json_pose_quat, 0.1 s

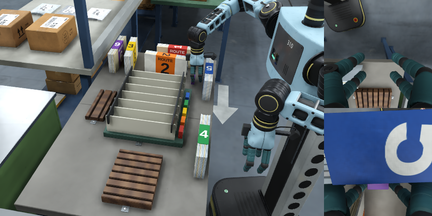R 328 -346 16, -10 3 -100, 26 96 0, 32, tips 19 -24 132, 19 24 131, -19 26 132, -19 -26 131. L 309 342 182, 0 0 -100, 25 97 0, 43, tips 19 30 131, 19 -30 131, -19 -29 131, -19 30 132. Base. Camera 625 881 811, -8 -78 -62, -100 8 2
{"right": {"position": [0.328, -0.346, 0.016], "rotation": [0.049, -0.133, -0.990, -0.008], "gripper": 0.032, "thumb": [0.019, -0.024, 0.132], "index": [0.019, 0.024, 0.131], "middle": [-0.019, 0.026, 0.132], "ring": [-0.019, -0.026, 0.131]}, "left": {"position": [0.309, 0.342, 0.182], "rotation": [0.000, 0.127, 0.992, 0.000], "gripper": 0.043, "thumb": [0.019, 0.030, 0.131], "index": [0.019, -0.030, 0.131], "middle": [-0.019, -0.029, 0.131], "ring": [-0.019, 0.030, 0.132]}, "base": [0.000, 0.000, 0.000]}

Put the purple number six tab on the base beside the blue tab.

{"right": {"position": [0.330, -0.342, 0.054], "gripper": 0.033, "middle": [-0.019, 0.024, 0.131], "ring": [-0.019, -0.024, 0.131]}, "left": {"ring": [-0.019, 0.030, 0.131]}}
